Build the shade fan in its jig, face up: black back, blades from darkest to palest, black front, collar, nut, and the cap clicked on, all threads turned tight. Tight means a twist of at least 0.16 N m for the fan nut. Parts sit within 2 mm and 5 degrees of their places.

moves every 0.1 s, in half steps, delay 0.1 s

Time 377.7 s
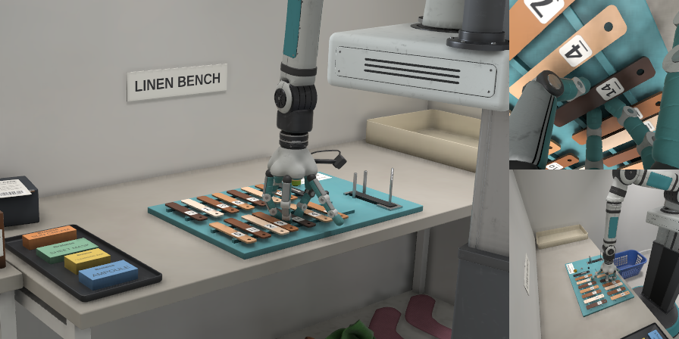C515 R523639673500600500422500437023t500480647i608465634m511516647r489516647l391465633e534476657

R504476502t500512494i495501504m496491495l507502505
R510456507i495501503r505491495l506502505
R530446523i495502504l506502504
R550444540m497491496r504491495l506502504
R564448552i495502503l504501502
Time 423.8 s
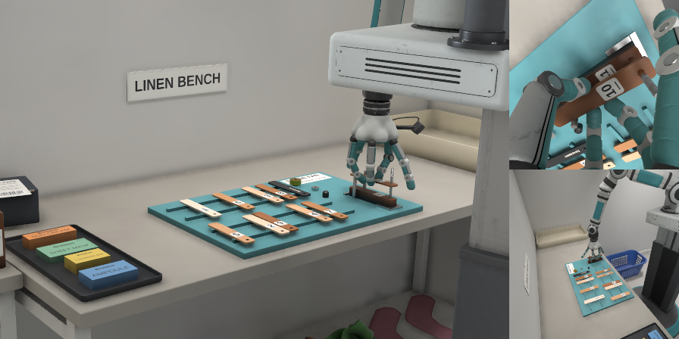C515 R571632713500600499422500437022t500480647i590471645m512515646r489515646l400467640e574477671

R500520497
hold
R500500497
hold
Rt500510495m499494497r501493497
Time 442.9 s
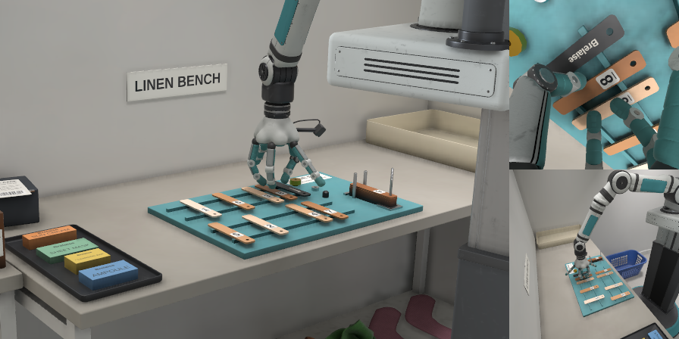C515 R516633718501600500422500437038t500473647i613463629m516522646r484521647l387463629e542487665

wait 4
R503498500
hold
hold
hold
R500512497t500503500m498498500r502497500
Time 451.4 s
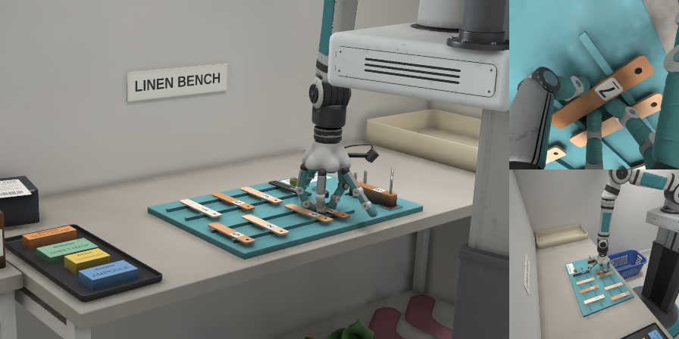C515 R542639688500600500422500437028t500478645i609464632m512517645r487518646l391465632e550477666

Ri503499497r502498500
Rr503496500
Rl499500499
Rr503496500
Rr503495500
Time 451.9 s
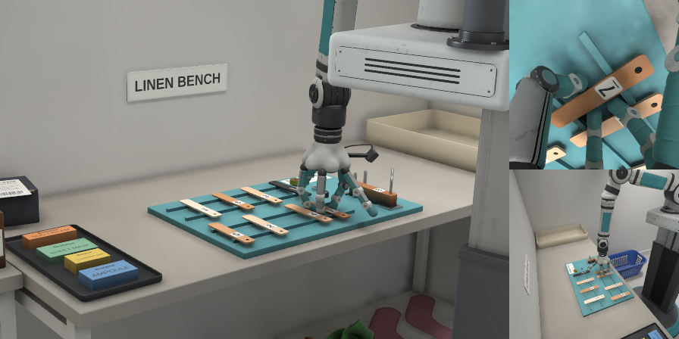C515 R542639688500600500422500437030t500475647i610464632m514519647r488517647l387463629e550477666

Rr503496500
Rr503495500
Rr504494499
Rr504494499
Rt500502499m499499499r502497498
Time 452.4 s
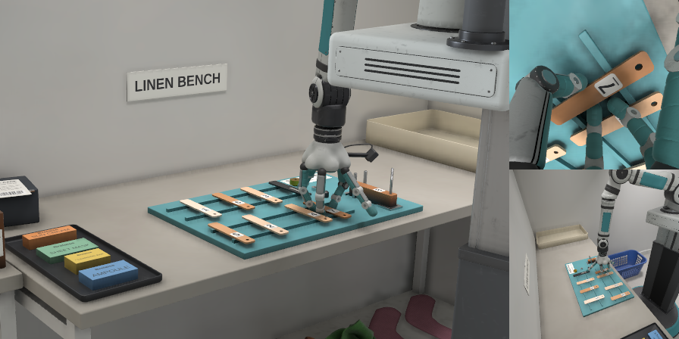C515 R542639688500600500422500437027t500474647i610464632m514520647r491513648l389464631e550477666

Rt500507497i501500499m497496498r503495496l500500499
Rt500511495i498501502m495493496r505493494l503501503
Rt500512494i495502504m495492496r506491494l506502505
R502494499t500510495i494502505l506502505
R502474499t500509496i494502505m498497499r505490494l506502505
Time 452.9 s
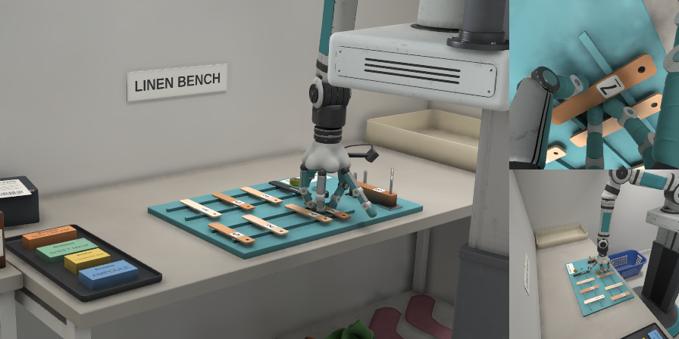C515 R542639688500600500422500437020t500477645i607466635m510514644r493513647l393465635e550477666

R504452502i494502505r504489494l506502505
R515432513r503489494
R532422526
R549426541
R560436550
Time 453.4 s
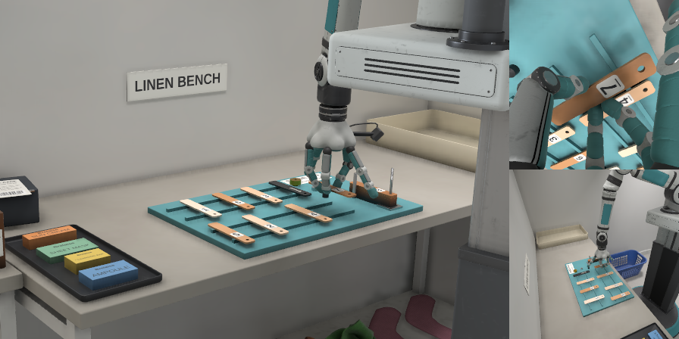C515 R545625691500600500423500437020t500477646i600468640m509514644r493512647l400467640e555465662

R569454558
R573472563
R573488563
R568498556r502489495
R550508540
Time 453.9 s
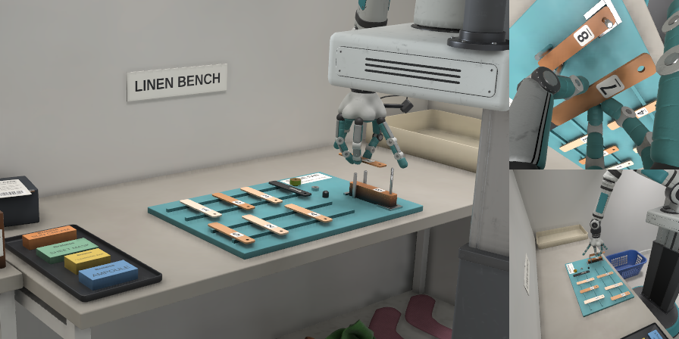C515 R565615708500600500422499437020t500477646i600468640m509513644r493512647l400468640e572461664

R529516521
R510512507
R503502500
hold
hold
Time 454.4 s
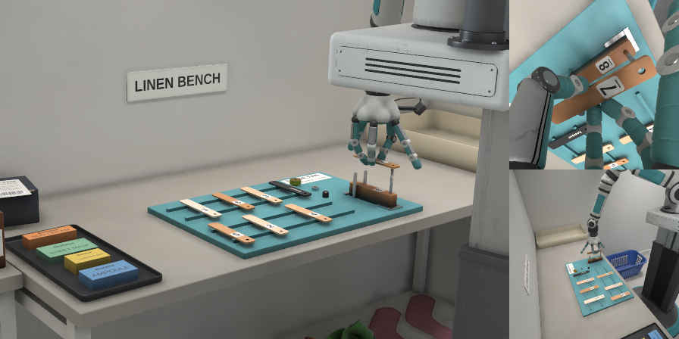C515 R571618713500600500423500437020t500477646i600468640m509514644r492512647l400468640e575465666

hold
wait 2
Rm499497498
R499498496
hold
hold
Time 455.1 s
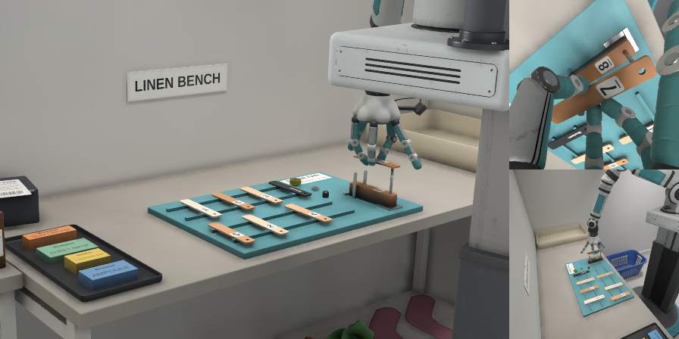C515 R571618713500600500422500437020t500477646i600468640m509513643r492512647l400468640e575464666

hold
R498500497500496500500
R495502496500490500500
R496508498
R499510498501496502500
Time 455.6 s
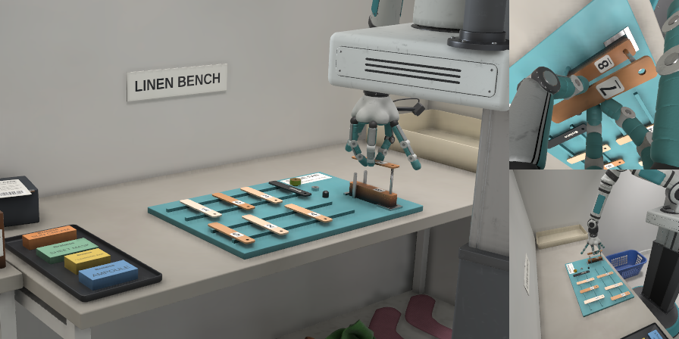C515 R570619713500600500425500433020t500477646i600468640m509513643r492512647l400468640e574465666

R500506497
hold
hold
R500514497
R500530497
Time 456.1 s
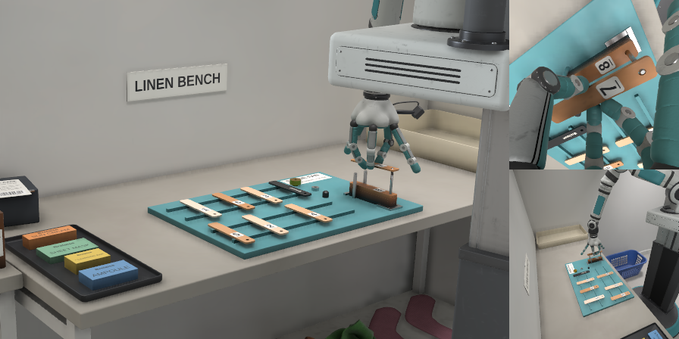C515 R570621712499600500426500433020t500477646i600468640m509513643r492512647l400468640e574467667

R500542497m500497499r502488495
R502546499502502499500
R500542497
R500532497
R500516497
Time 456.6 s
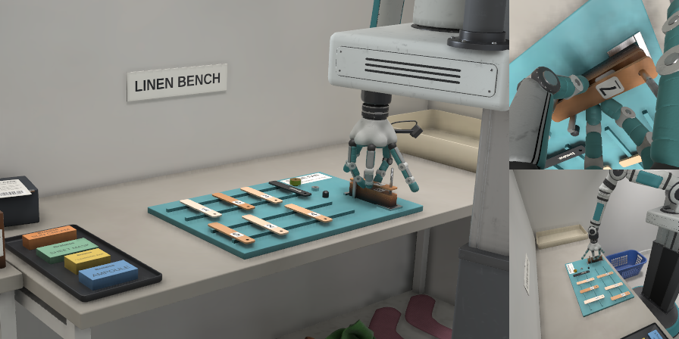C515 R570633712500600500425500433020t500477646i600468640m509513643r491511647l400468640e574477671

hold
R500500497
hold
Rt500507497m500498499r503492496
Rt500502499m500499500r501497499
R500500497t500499500m500501500r499500500
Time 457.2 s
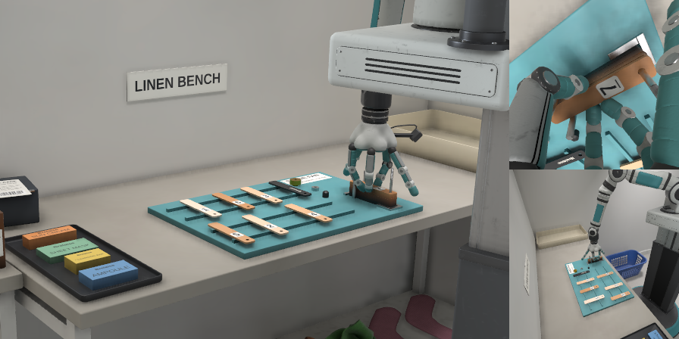C515 R570633712500600501425500433020t500477646i600468640m509513643r491511647l400468640e573477671

Rm501501500r499500500
Rt500499500r499501500
R502496499m501501500r499501500
R502492499t500497499m502503500r498503499
R502480499t500495499m502503500r496504499
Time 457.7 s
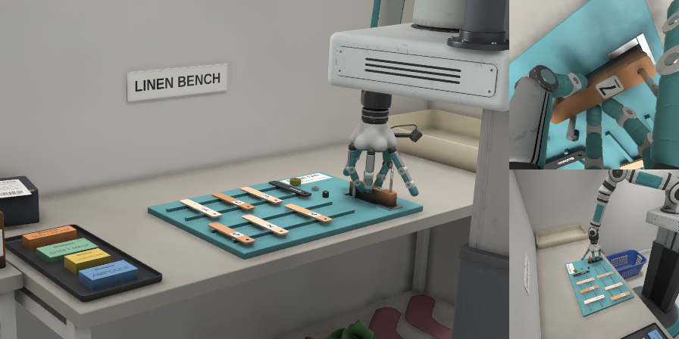C515 R570633713500600500425500433024t500474646i600468640m510515643r490513648l400468640e574477671

R499466498t500496500i501500499r497503500l499500499
R485446494t500499501i507498495m503503502r497504500l493498495
R465436487i510497492m504504503r497506500
R433452478t500502501r497506500l491497493
R407480470t500502500i507497494m503503502l493498494
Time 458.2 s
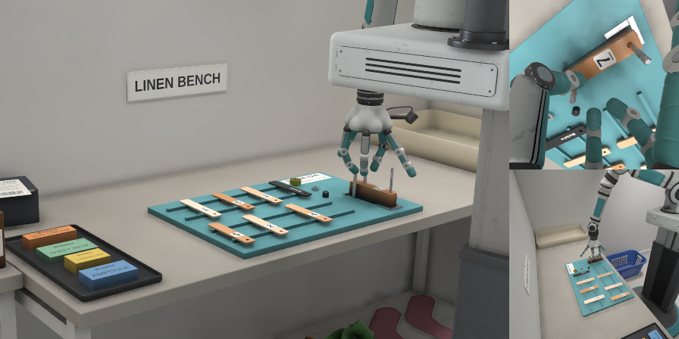C515 R562621710500600501425500434036t500471647i608465634m514520646r486520647l394466635e569466666

R394500470i505498495
R393508476l496499496
R394514480498502501500
R394516483l496499496
R394516483500502500500i502499498l498499498
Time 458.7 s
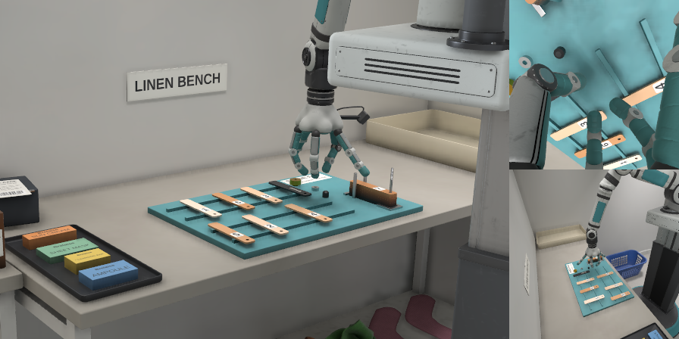C515 R536623705500600500425500434038t500473646i609465633m516521647r484522647l391465633e554468663

R394514483501502502500
R394514483501502502500
R394516483i504499496l496499496
R394516483498502501500
R399518484500504503500
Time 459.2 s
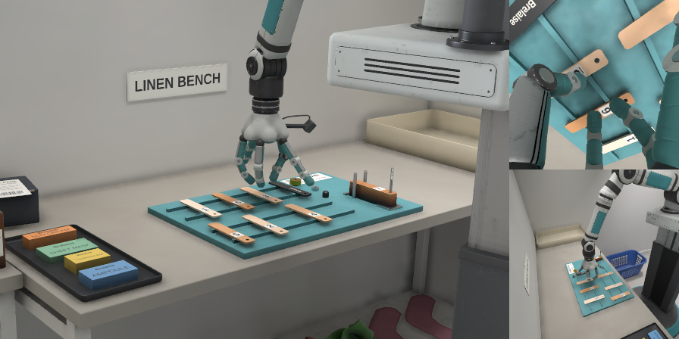C515 R503628700501600500423500436038t500473646i609464632m516521647r484522647l391465632e533478657

R426522489i502499498
R456524491
R481516495
Ri504499496
R501498502500500500500
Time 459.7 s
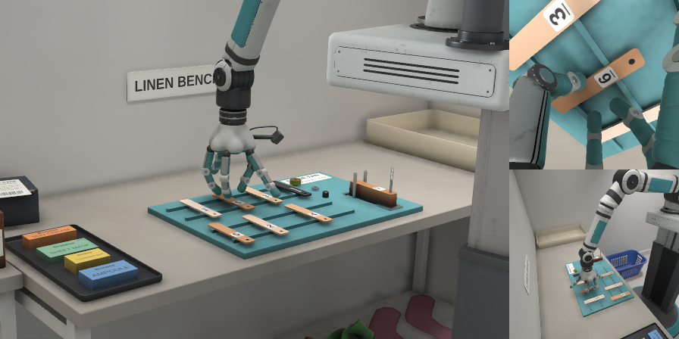C515 R491633698500600500423500437038t500473646i609464633m516521647r484522647l390465632e526485654

hold
Ri503499498
hold
Ri504499496
R504498499i502499498
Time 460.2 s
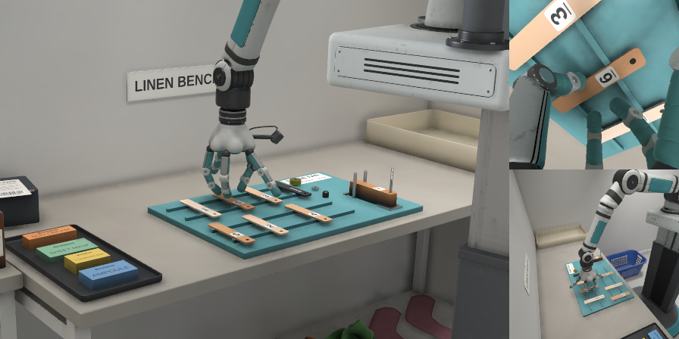C515 R491633698500600500423500437038t500473646i611464630m516521647r484522647l390465632e526485654

hold
R503498500
hold
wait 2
R502512499t500503500m499498500r502497499
R502524499t500503499m498498499l497499497
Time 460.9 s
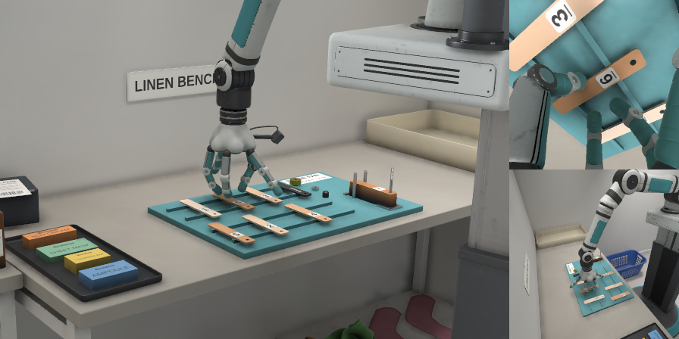C515 R491633698500600500423500437038t500473646i613463629m516521647r484522647l390465632e527485655

R502528499t500501500m499499500r501498500
R501522502t500501500m499499500r500499500
R503512498t500504498i498501502m498497498r502497498l498499498
Rt500500501i500500499m500499500r500499500l497499497
R502498499t500501499i500501500m499498499r501498499
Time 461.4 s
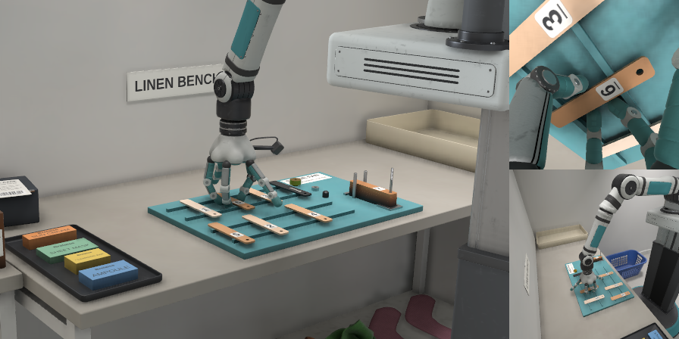C515 R492639698500600500423500437029t500477645i611464630m513518645r487518646l391465633e526490655

Rt500503499i497501502m498497499r503496499l499499499
Rt500500501i501500499m500500501r500500501l497499497
Rt500502501m498498501r502498501
Rt500497501r502498501
Rm497497500r503496500l497499497
